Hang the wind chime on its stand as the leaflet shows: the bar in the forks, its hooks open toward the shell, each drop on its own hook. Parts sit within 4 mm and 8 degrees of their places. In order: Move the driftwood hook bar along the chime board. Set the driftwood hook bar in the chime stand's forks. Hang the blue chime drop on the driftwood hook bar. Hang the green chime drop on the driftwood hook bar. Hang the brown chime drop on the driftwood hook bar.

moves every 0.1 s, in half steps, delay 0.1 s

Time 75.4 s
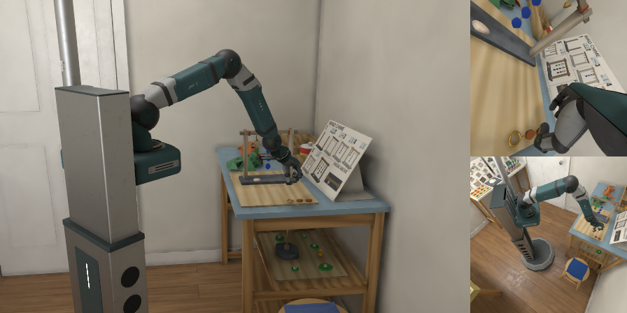C515 R560636648526596487560495580018t517524606i517570607m506544574e490514602

R521534476482478484500
R514538482486484487500
R510536489492490492500
R505522495
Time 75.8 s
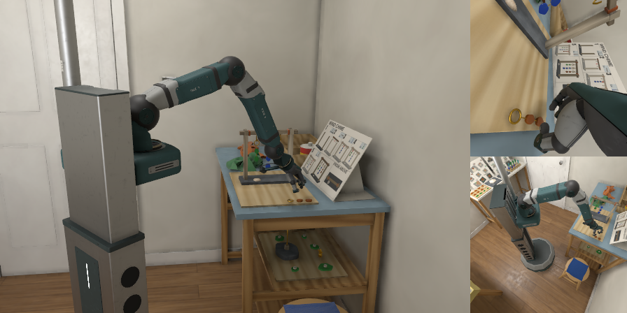C515 R564643643539590480547500588018t517524606i517570607m506544574e493520601

R501508498
hold
hold
R500516500
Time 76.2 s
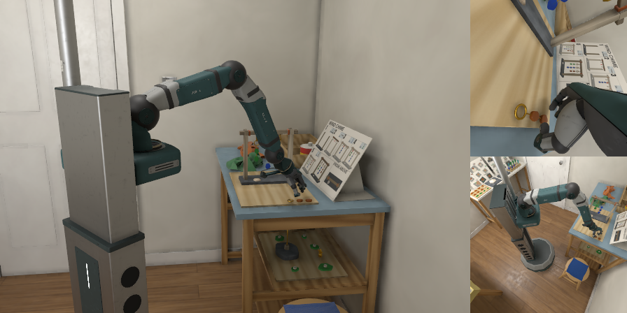C515 R565646642540589479545501589018t517524606i517570607m506544574e494522601

R500534498
R500540498
R500532500
R500518500
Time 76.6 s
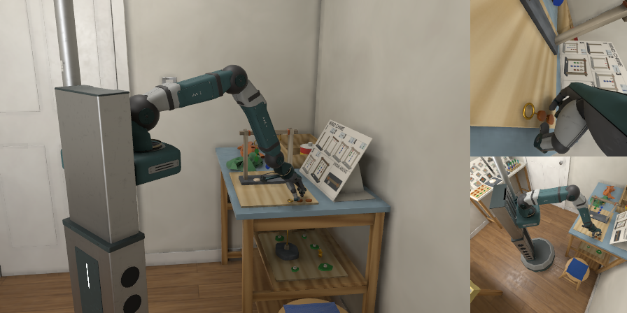C515 R565650642540589479545501589018t517524606i517570607m506544574e495527602

R498506500
hold
Rt500505500i500496501
R500502500
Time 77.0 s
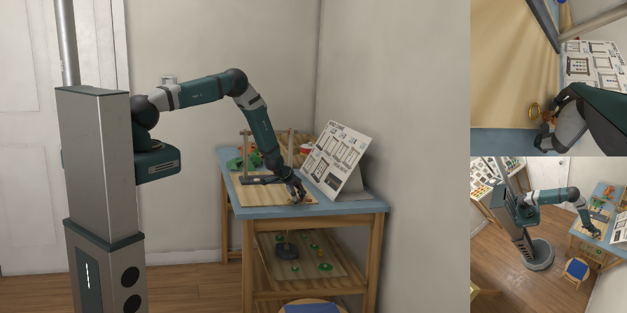C515 R565653642540589479545500589018t517524606i517570607m506544574e496529602

R500502500500500500500i500495500
R500504498i501495500
Ri501495500
Rt501501500i501495500
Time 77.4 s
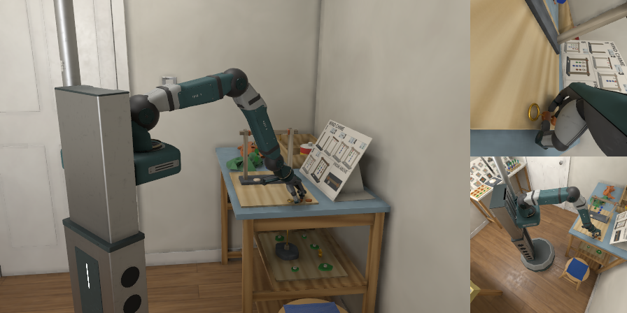C515 R565653642540589479545500589011t517529606i517566608m506544574e496529602

Rt500502500i500495500
Rt500503500i500495500
Rt500500499i500499499
Rt501504498i501496498m500500498
Rt501508496i502492496m500500497
Ri502491496m500500497
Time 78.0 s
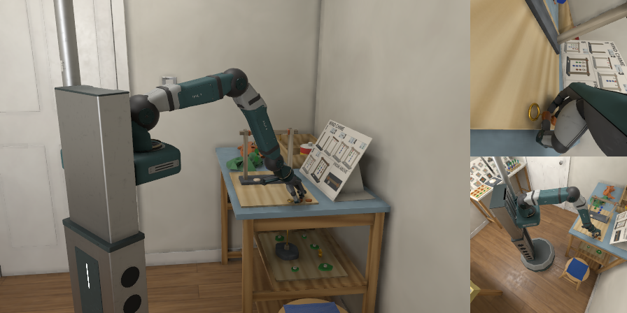C515 R565653642540589479545500589007t517531606i518562607m506544573e496529602

Rt501509496i501490496m500500497
Ri501490496m500500497
Rm500500497
Rm500500497
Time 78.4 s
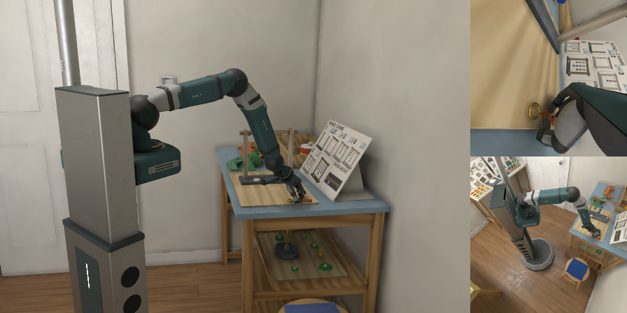C515 R565653642540589479545500589006t518532606i518562607m506544570e496529602

hold
R500502498m500500497
R500492498
R500478500500502502500m500500497
R500458506505506503500t500507497i502491496m500501498
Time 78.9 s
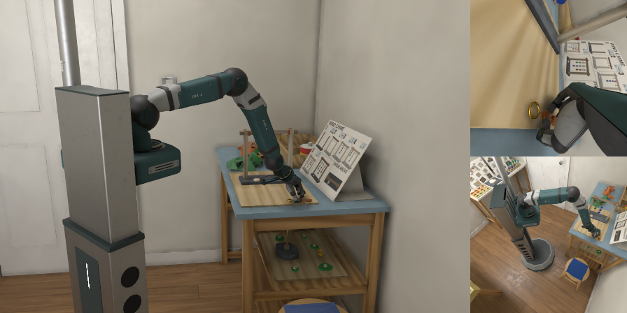C515 R565652642540589479546500589006t518532606i518562608m506544565e496528602

R499446513510512508500t500504498i501494497m500501498
R497448521516518513500t500503499i501495498
R495456528519524518500
R493462531519526520500
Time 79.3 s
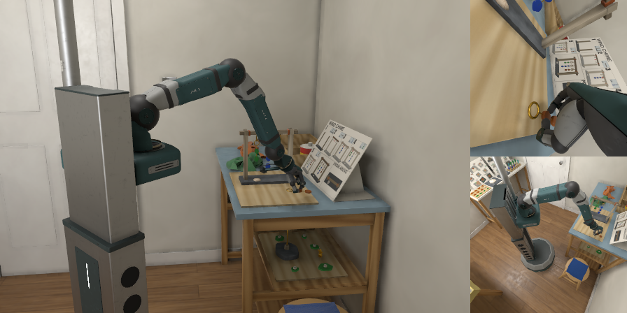C515 R564643646532593483554496584006t518531606i518561608m506545563e493521602

R496464532522528521500
R494466533522528521500
R494468533521528519500
R491468531521528519500
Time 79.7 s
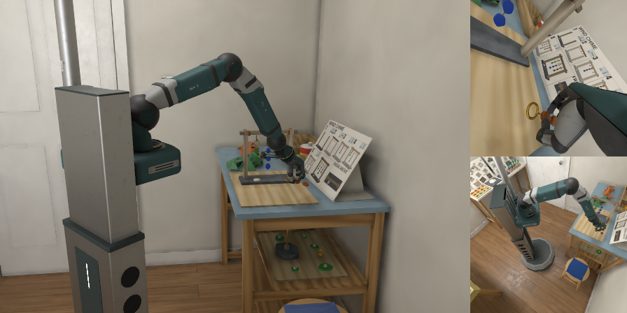C515 R562635653515599493571494570007t518531607i518561608m506545563e491516602

R491470531519528520500t500504498
R492470533519528520500t500503498
R492472533519528520500
R492470533521530519500
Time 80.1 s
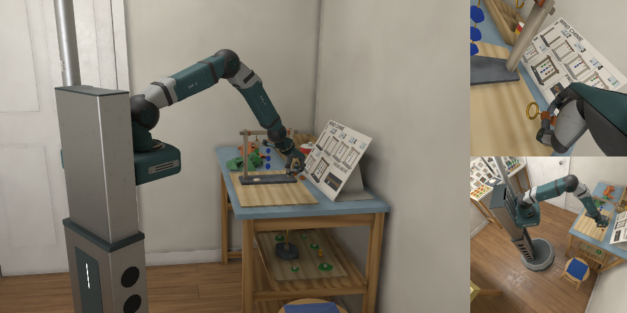C515 R560629660501600506585495553007t518531607i518561608m506545563e489513603

R492470533521530519500t500504497i501495497
R490472534519530520500t500504498i501495498
R490472534519528518500t500505497i501494497
R490474534519528518500t500504498i501495498
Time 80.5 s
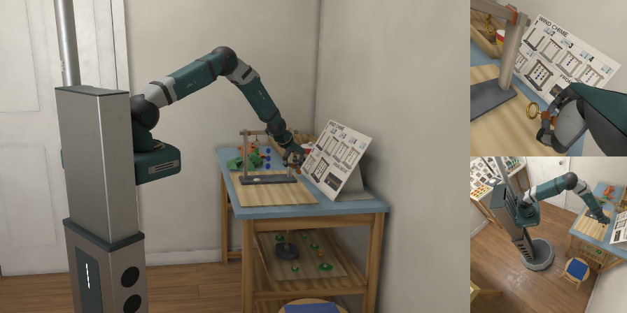C515 R558623667491597522594502533006t518531606i518561608m506545563e487511605

R490472534519530520500t500503498
R490472534519530520500
R488474534519530518500
R488476534517530518500t500504498i501494497
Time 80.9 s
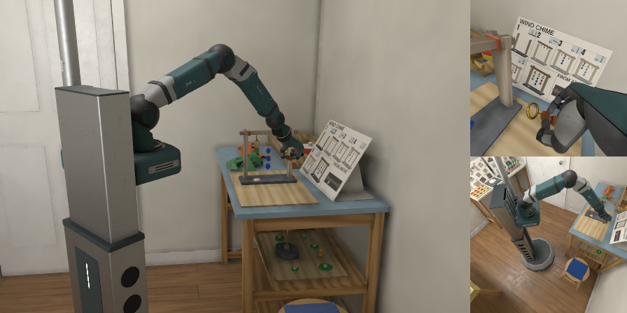C515 R556618674485592536598510515006t518531606i518561608m506545563e485509606

R488476536518530520500t500505497i501493497
R487476538518530520500t499503498i500495498
R486478541517530518500t500504498
R486480543517528518500t500505498i502493497
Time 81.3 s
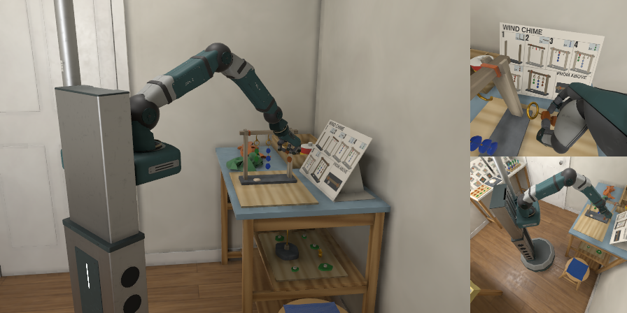C515 R553613682482584551597523496006t518531606i518561608m506545563e482508608

R488482549517526516500t500506497i501492496
R488490549512518514500t500507496
R490496544506510509500t500508496i501491495
R494500526t501509496i502490495
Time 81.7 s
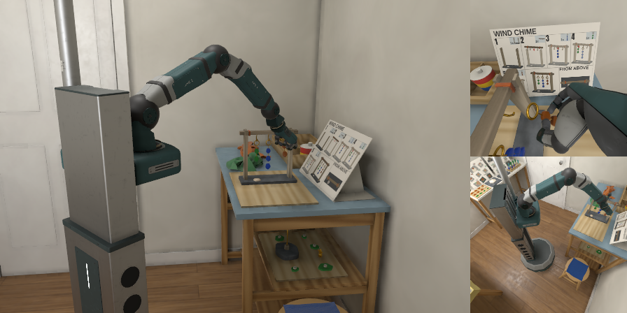C515 R550609693483575564591537482006t517531607i518561608m506545563e480510611

R498500509t501508496i502491495
R500500500502500500500t500505497i501494497
Rt500503498i501496498
hold
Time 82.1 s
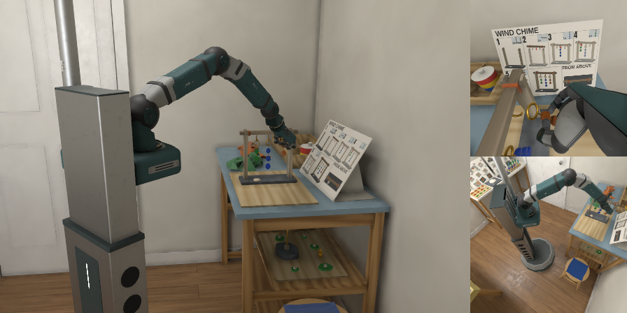C515 R550609695483574565591537481006t518531607i518561608m506545563e480511613

hold
R498504507502502500500
R498510515506502500500
R497514519506502499500
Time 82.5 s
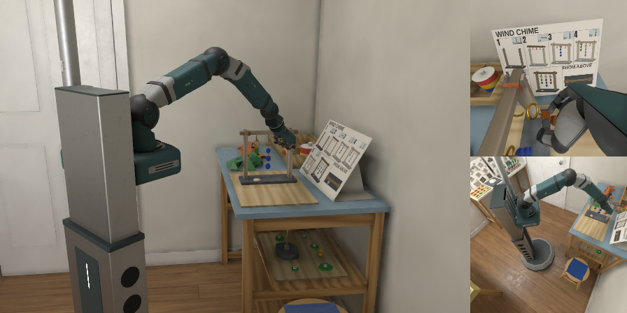C515 R550609696483574565591538481006t518531607i518561608m506545563e480511613

R497512519506502499500
R497514519
R499516519
R499518519500498500500
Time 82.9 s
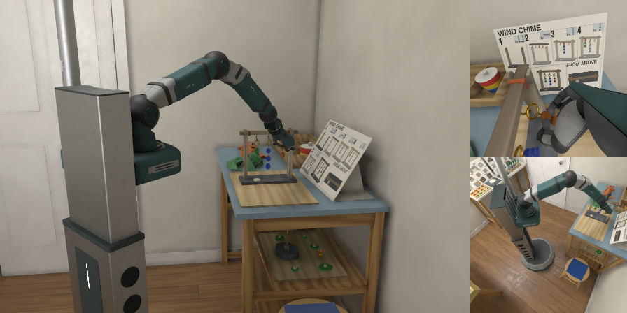C515 R549612701484571568591538482006t518531607i518561608m506545563e480515615

R498518515
R497518513
R498518509
R500512506500500500500
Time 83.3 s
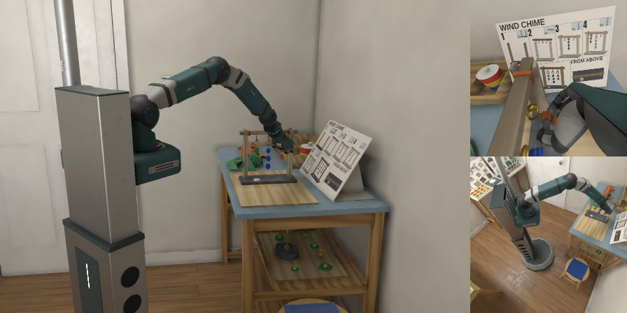C515 R549616704483571568591538483006t518531607i518561608m506545563e480520617

R500504502
hold
hold
Rt500502499i500498499
Rt500500499i500499500
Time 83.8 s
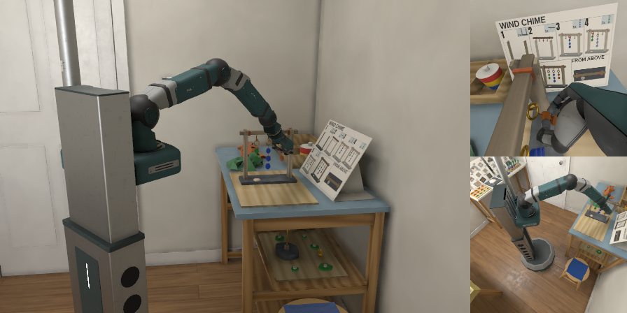C515 R549617704483571568591538483006t518531607i518561608m506545563e480521618

Rt500498500i500502500
Rt500495501i500504500
Ri500504500
Rt500498500m500499504
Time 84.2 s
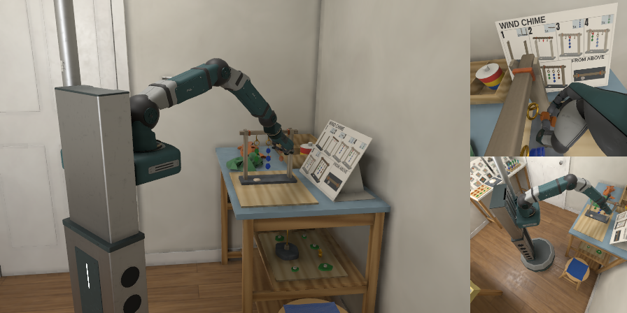C515 R549617704483571568591538483010t518529607i518563608m506545563e480521618

Rm500498507
Rm500498507
R502498491m500500506
R504494476498502500500m500501505
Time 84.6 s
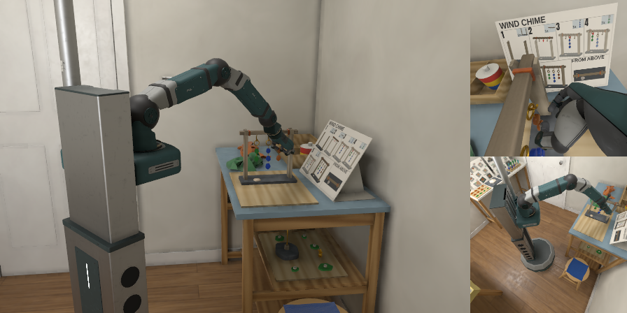C515 R549617704483571568591538483012t518527607i518566608m506543569e480521618

R507488455500506500500
R510480435500508500500
R512478425500510500500t499491500i498512499
R512478425500510500500t498487502i498513501
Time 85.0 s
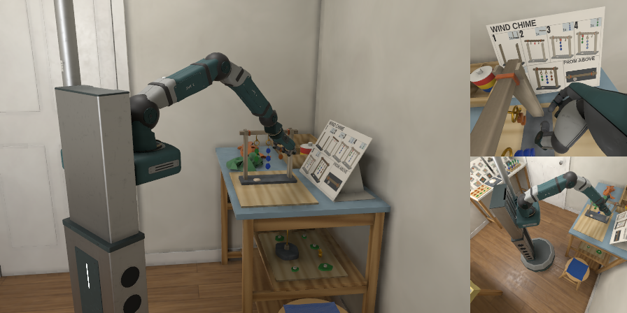C515 R550615696485571568590538479012t518527607i518566608m506544574e481515614

R510484434500510500500i498511501
R510488448t499495501
R506492467498504500500
hold
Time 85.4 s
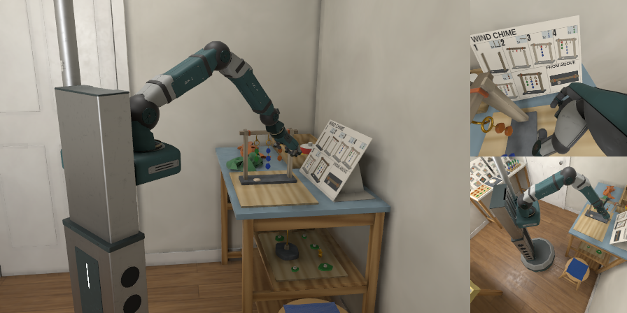C515 R552611682490571570589538474031t516515609i516579609m506544574e481506608

hold
hold
hold
hold
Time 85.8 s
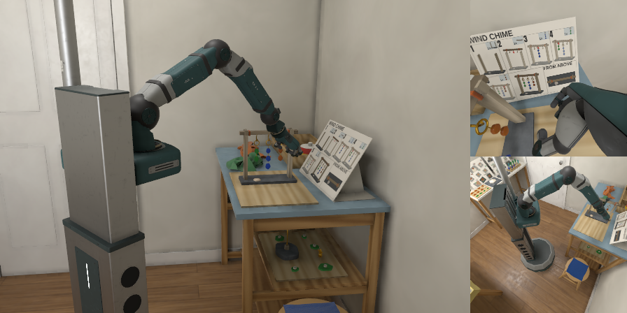C515 R553611681490571569588538473032t516515608i516579609m506544574e481505607

hold
hold
hold
hold
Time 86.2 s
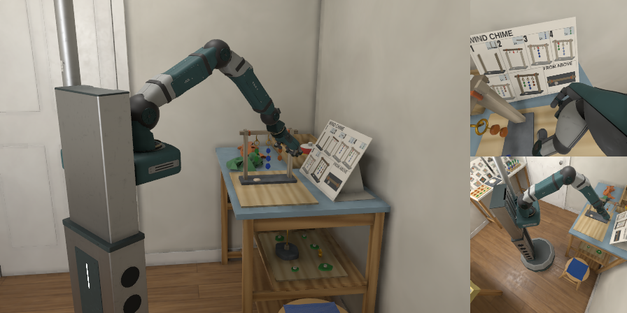C515 R553611680490571569588538473032t516515608i516579609m506544574e481505607

hold
hold
hold
hold
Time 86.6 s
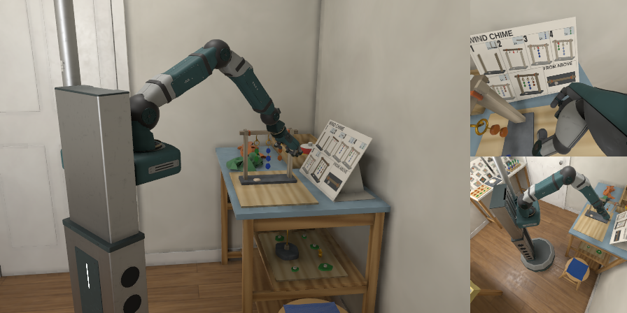C515 R553611680490571569588538473032t516515608i516579609m506544574e481505607

hold
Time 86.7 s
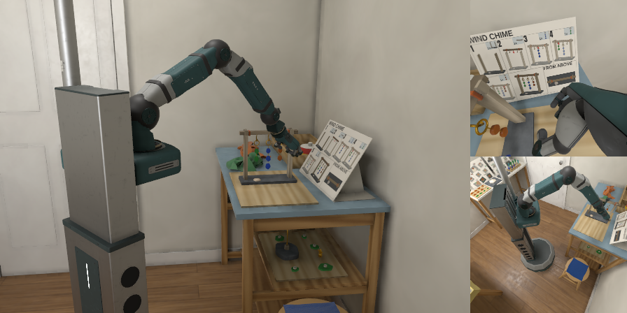C515 R553611680490571569588538473032t516515608i516579609m506544574e481505607

hold
hold
hold
hold
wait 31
done
